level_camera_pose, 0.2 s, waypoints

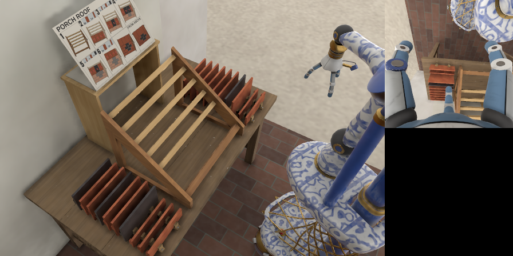R 584 1040 1113, 0 100 0, -84 0 -54, 142, tips 0 -82 147, 71 41 147, -71 41 147. Base. Camera 2173, -1 78 63, 100 1 0
R646760528500600500416500446142t500500500i500500500m500500500 B500500500

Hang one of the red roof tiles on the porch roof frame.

hold
